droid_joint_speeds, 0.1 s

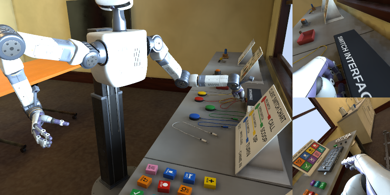R joints -24 111 -88 128 95 98 67, 208 -467 195, 81 50 -31, 52 -86 -5, 96, tips 15 -12 123, 21 106 124, 4 106 125, -13 107 122, -28 104 102. L joints 10 40 13 75 -5 -81 107, 463 699 31, 35 18 -92, 46 -89 0, 0, tips 17 -36 106, 20 -56 109, 7 -45 63, -10 -43 56, -22 -42 51. Torso joints 700. Base. Camera 1021 -786 620, -66 66 -35, 71 70 -3

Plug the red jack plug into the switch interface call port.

[0.00, 0.01, 0.01, 0.01, 0.01, -0.01, -0.01, 0.00, 0.000, 0.000, 0.000, 0.000, 0.000, 0.000, 0.000, 0.000, 0.000, 0.000, 0.000, 0.000, 0.000, 0.000, 0.000, 0.04, 0.01, -0.01, -0.04, 0.00, 0.01, -0.01, 1.00, -0.009, 0.020, 0.001, 0.002, -0.032, 0.003, 0.000, 0.000, 0.000, 0.000, 0.000, 0.000, 0.000, 0.000, 0.000, 0.000, 0.000, 0.000, 0.00]
